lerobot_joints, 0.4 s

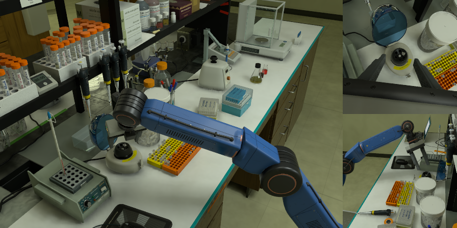R joints -24 30 41 -28 91 55, 1095 155 1046, 44 -32 -84, -59 -81 0, 82. Camera 453 866 1772, 44 -71 -55, -86 -52 -1
{"j1.pos": -24.1, "j2.pos": 29.6, "j3.pos": 41.3, "j4.pos": -28.4, "j5.pos": 90.7, "j6.pos": 54.9, "grip.pos": 64}

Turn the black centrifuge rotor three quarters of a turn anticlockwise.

{"j1.pos": -24.2, "j2.pos": 36.2, "j3.pos": 33.9, "j4.pos": -34.3, "j5.pos": 98.5, "j6.pos": 66.8, "grip.pos": 55}
